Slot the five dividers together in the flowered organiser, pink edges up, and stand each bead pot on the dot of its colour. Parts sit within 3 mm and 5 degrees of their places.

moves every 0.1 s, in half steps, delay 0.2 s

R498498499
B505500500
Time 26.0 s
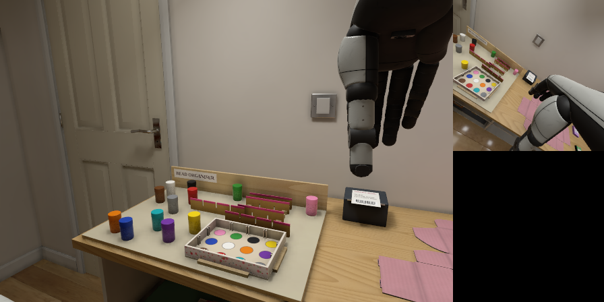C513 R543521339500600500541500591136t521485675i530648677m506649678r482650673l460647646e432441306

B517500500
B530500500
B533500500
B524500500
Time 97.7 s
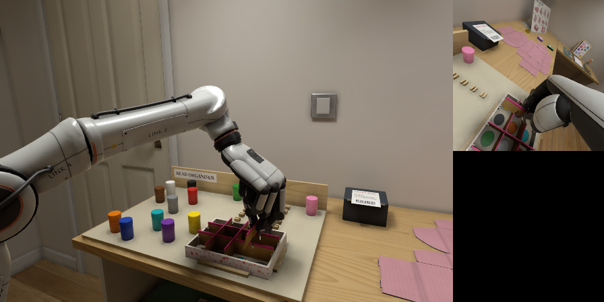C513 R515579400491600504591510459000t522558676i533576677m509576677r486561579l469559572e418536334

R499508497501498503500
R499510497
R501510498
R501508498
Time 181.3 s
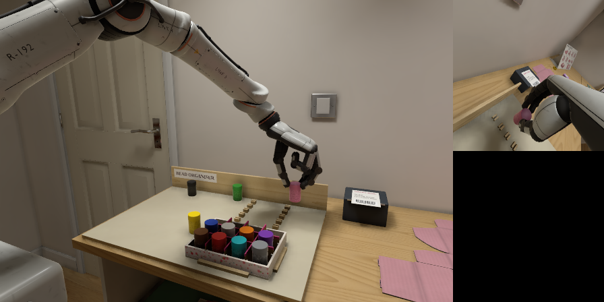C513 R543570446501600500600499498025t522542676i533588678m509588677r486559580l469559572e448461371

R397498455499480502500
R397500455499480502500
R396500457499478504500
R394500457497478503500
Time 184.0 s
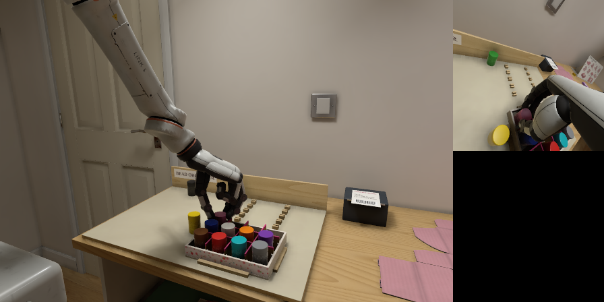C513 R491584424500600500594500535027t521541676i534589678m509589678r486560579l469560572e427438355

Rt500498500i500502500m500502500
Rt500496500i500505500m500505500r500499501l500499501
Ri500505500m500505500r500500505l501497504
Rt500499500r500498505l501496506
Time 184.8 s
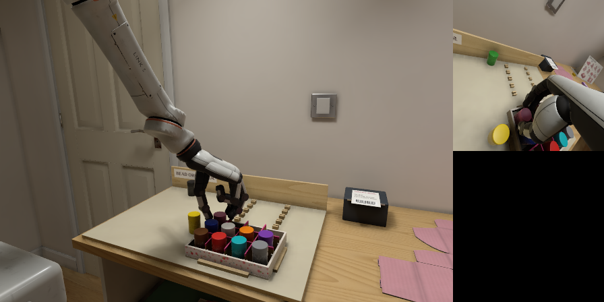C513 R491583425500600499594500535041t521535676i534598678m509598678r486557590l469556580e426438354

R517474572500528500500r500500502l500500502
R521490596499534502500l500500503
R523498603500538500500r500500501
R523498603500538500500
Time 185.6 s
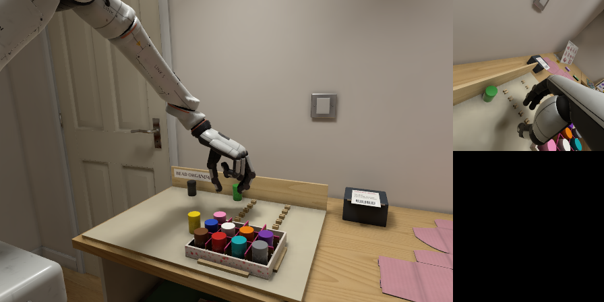C513 R499577460499600499599501489046t521532676i534600678m509601678r486557594l470556584e430457379

R516498563503522499500
R513496553503518499500
R513496549503516499500
R512500544503516499500
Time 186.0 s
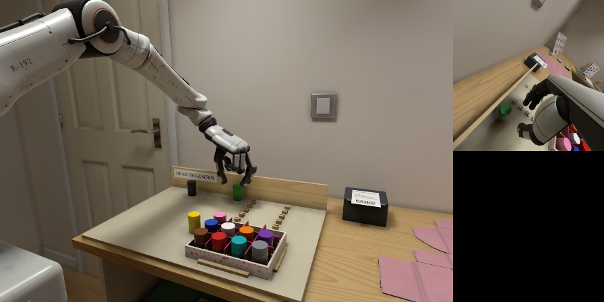C513 R502577475499600499595500470046t521532676i534600678m509601678r486557594l470556584e432476391

R511504536501514498500
R510506531501512498500
R507506524503508499500
hold
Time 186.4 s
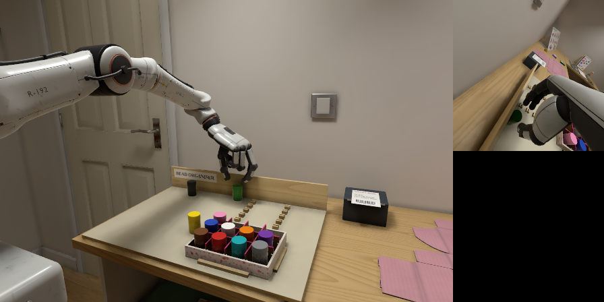C513 R504578484500600499591500459046t521532676i534600678m509601678r486557594l470556584e434496398

hold
hold
R501498498500500500500
hold
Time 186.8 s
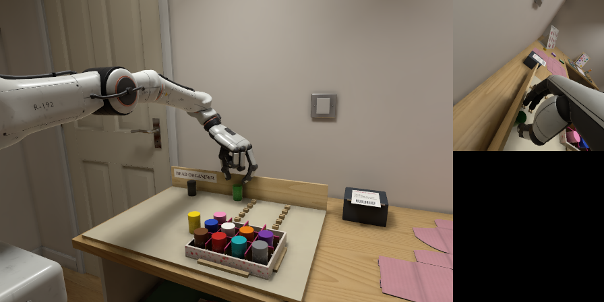C513 R504579486500600500591500458046t521532676i534600678m509601678r486557594l470556584e434501399

hold
hold
R499512497t500501500i500498500m500498500
R499528497t500504500i500495500m500495500
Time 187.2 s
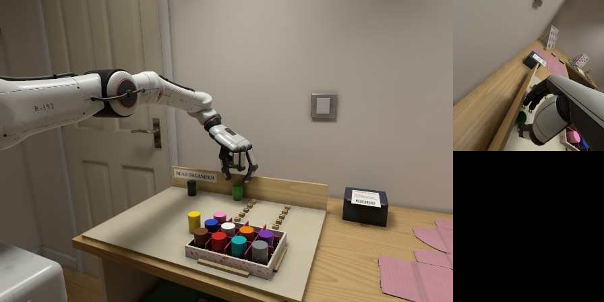C513 R504579486500600499591500458046t521532676i534600678m509601678r486557594l470556584e434502399

R499534497i500495500
R499526497t500504500i500495500m500495500
R499514497t500503500i500495500m500495500
Rt500503500i500495500m500495500
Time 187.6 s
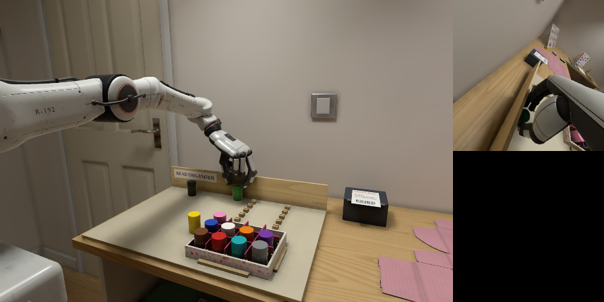C513 R504585486500600499591500458037t521536676i533594678m509595678r486557594l470556584e434505400

R501498498501498503500t500503500i500495500m500495500
Rt500504500i500494500m500495500
Rt500499500i500494500m500499500
R498498499500500500500t500506499i500497499m500497499
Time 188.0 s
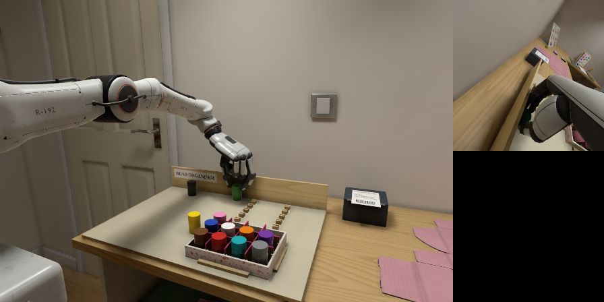C513 R504586486499600500591501458029t522539677i533589679m509589678r486557594l470556584e435505400

Rt501520495i499492497m499492496r500500496l501500498
Rt503533490i498486495m499486494l501501496
Rt504534488i498484494m499484493r500500496
Rt504534488i498482494m499483493r500500496l501501496
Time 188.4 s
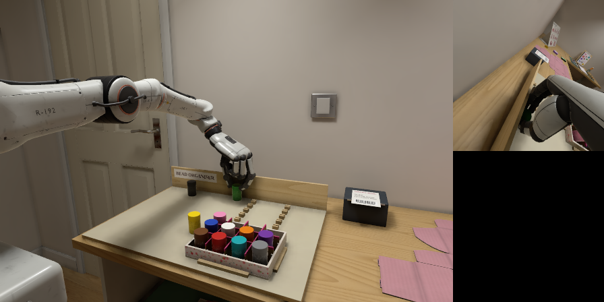C513 R504586486499600500591501458026t521541676i533588678m509588678r486557591l470556582e435505400

R499494497r500500496l501501497
R500472494500498500500r500501496l500501497
R500448489500496500500r499501496l500501497
R499434478500492500500
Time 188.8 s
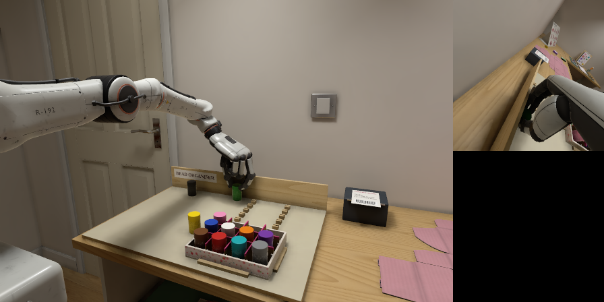C513 R504584486499600500591501458025t522542676i534588678m508588678r486557586l470557577e434503399

R499436468498488499500i497482494r499501496l500501497
R499438460498488499500
R498438451500484500500l500501497
R497440442500482500500r500502498
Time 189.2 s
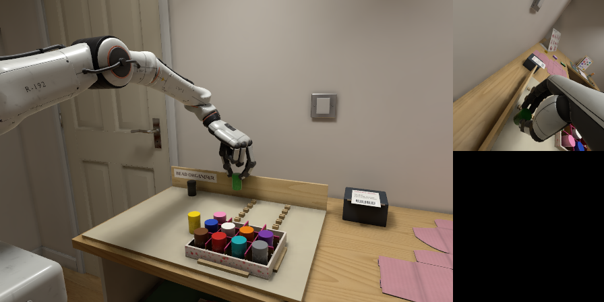C513 R504571480500600500594500465025t522542676i534588678m508588678r486558581l469559574e433481394

R497438431500478500500
R496438420497474501500
R497440412497472501500
R497444412500472500500
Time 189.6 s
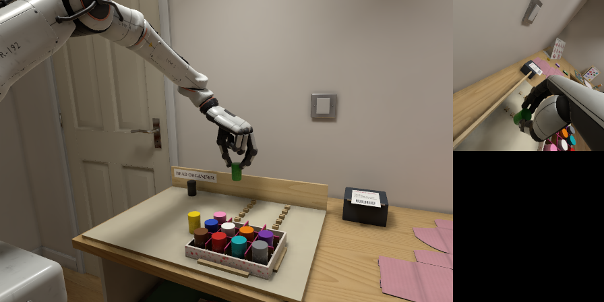C513 R503558466500600500598500482025t522542676i534588678m508588678r486560580l469560572e430456378

R497446412500472500500
R497446412497472501500
R497446412497472501500
R497444412498472499500
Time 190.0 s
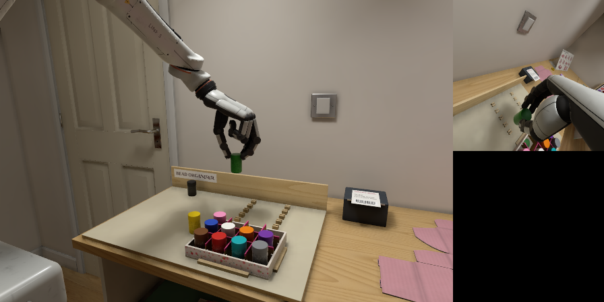C513 R503546447500600500600500504025t522542676i534588678m508588678r486560580l469559572e424439358

R497444412498472499500
R497446412497472501500
R497452423499476502500
R498460438499480502500
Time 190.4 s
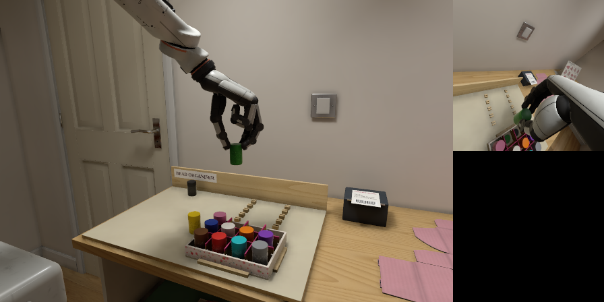C513 R503534428501600500597499526025t522542676i534588678m508588678r486560580l469559572e416429337

R499482461497488501500
R500508483
R499518497
Rt502526492i497485495m500487495r500502499
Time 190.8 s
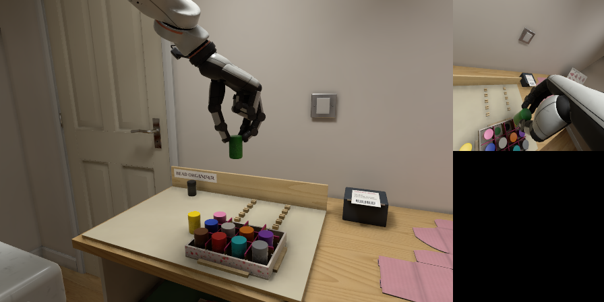C513 R502530419500600500593500536025t522542676i534588678m508588678r486560580l469559572e411427329

Rt502525492
Rt502523493i497486495m500488495
hold
R499502497r499500500
R499512497e499514497
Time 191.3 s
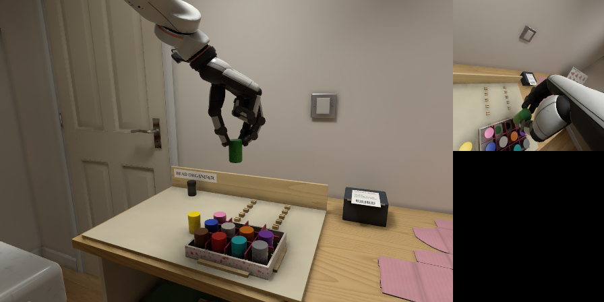C513 R502532419500600499594500535025t521541676i533588678m509588678r486562579l469559572e412428330

R501526498e499528497
R501538498e500538500
R500546500e502540501
R498550499e502542501
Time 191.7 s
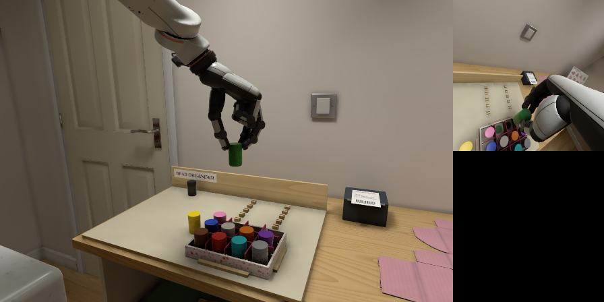C513 R502536419500600499594500535025t521541676i533588678m509588678r485561579l469559572e412433330

R498542499e500542500
R499542497e498542499
R501540498e499540497
R501540498e500540500
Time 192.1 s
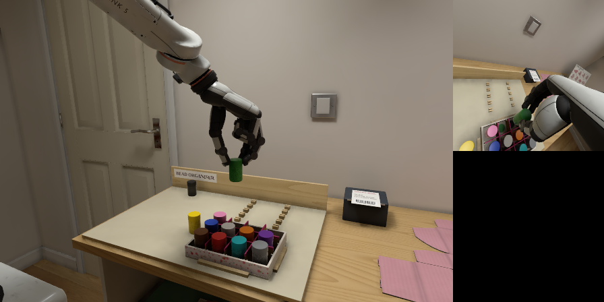C513 R502547419500600499594500535025t521541676i533588678m509588678r485561579l469559572e412442330

R499540497e498540499
R499536497e499540497
R500534500e499540497
R500538500e499542497
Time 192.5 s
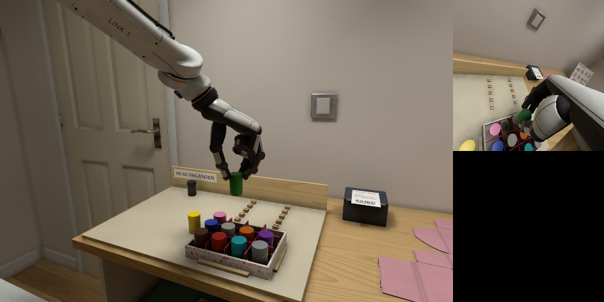C513 R502556419500600499594500535025t521541676i533588678m509588678r485561579l469559572e412451330

R498542499e498542499
R499540497e499542497
R501532498e497540497
R501522498e496536494
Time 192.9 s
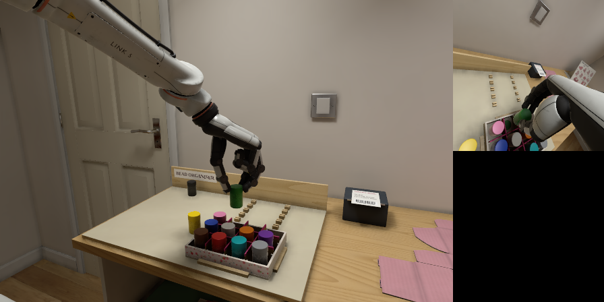C513 R502565419500600499594500535025t521541676i533588678m509588678r485561579l469559572e412460330

R498512499e497520497
hold
hold
R501500498
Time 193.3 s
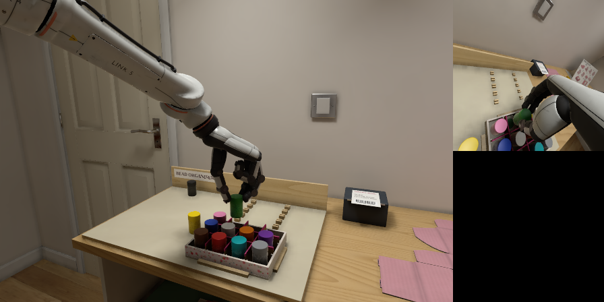C513 R502569419500600499594500535025t521541676i533588678m509588678r485561579l469559572e412465330

hold
hold
R499514497502500501500
R496538499
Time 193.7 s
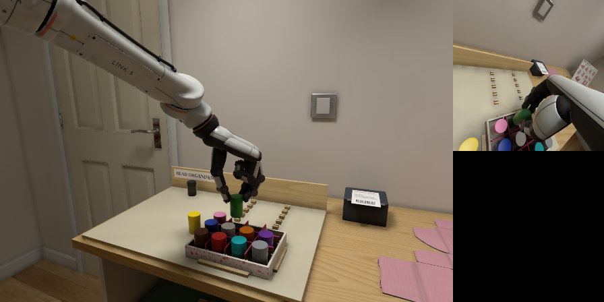C513 R502569419500600499594500535025t521541676i533588678m509588678r485561579l469559572e412465330

R498554499t502525493
R498556499t502524493i498486496m500489496
R499548497t502527492i498485495m500487495
R499534497t503530490i497483494m499486494
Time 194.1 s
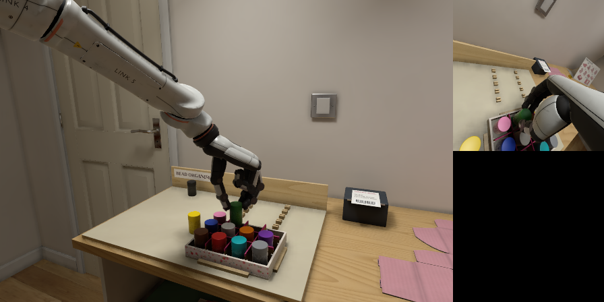C513 R502578419500600500594501535025t521541676i533588678m509588678r485561579l469559572e415466333

R499518497t503532489m499485494
Rt502525493i497486496m499488496
Rt502524493m500489496
hold
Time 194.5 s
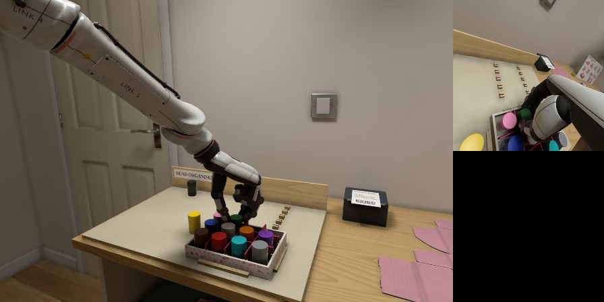C513 R502584419500600500594500535025t521541676i533587678m509588678r485561579l469559572e416466335

Ri498486495
hold
hold
hold
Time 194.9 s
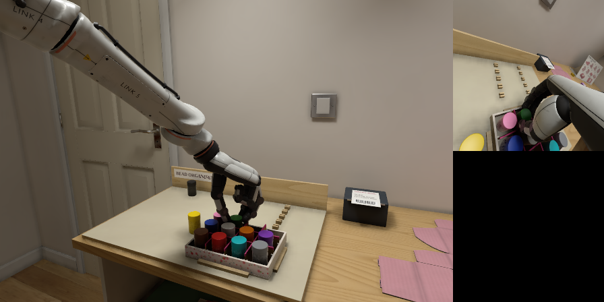C513 R502584419500600500594500535025t521541676i533587678m509588678r485561579l469559572e416466335

hold
hold
R500500500
Rt501514497i499493498m500494498
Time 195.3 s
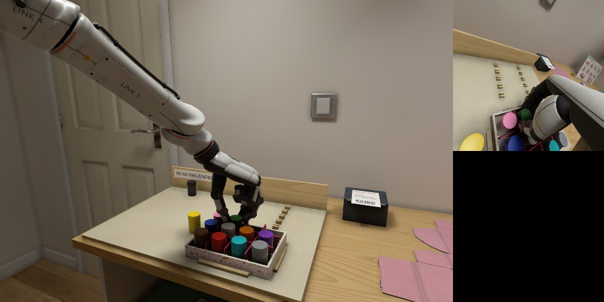C513 R502584419500600500594500535025t521541676i534587678m509588678r485561579l469559572e416466335

R501502498t500501500i500499500m500499500
Rt500499500i500501500m500501500
Rt500499500i500502500m500502500
Rt500499500i500502500m500502500
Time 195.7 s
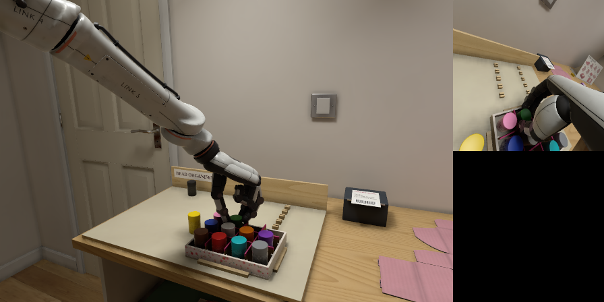C513 R502584419500600500594500535029t521539677i534589678m509589678r485561579l469559572e416467335

Rt500498500i500503500m500503500
Rt500495500i499507500m500508500r500499502l500499502
Rt500494500i500506500m500508500r500497509l501497508
Rm500505500r500498506l501498505
R498492499t500494500i500503500m499504500r501496506l502497505
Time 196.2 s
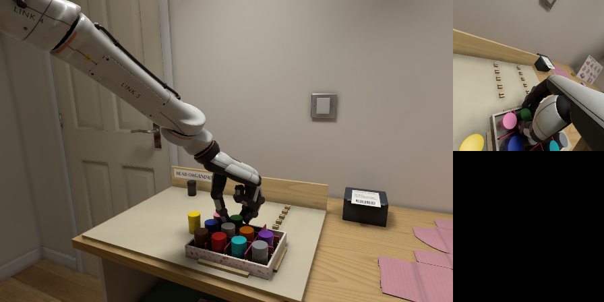C513 R502584419500600500594500535037t521536677i533594678m509595678r485560581l468559573e416467335

R498472499t500493500i500504500m499505500r501497505l501498504
R493458514501502498500t500497500m500503500l501498504
R479462541503504499500t500502500r500500503
R464478566500506500500t500504500m500499500r499501502l500500502
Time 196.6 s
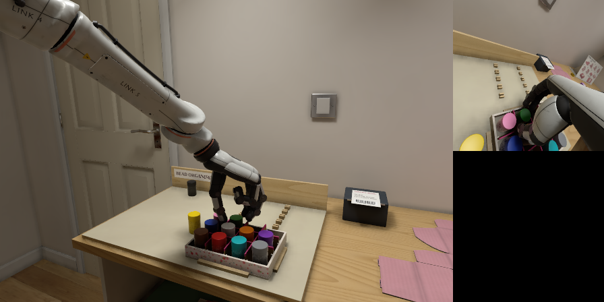C513 R502581420500600500594500535050t521529676i534599678m509601678r486556590l470555581e415466333

R457490580499508502500r499501502l500501502
R454498588500508500500r500501502
R454500590500508500500
R454498590500508500500
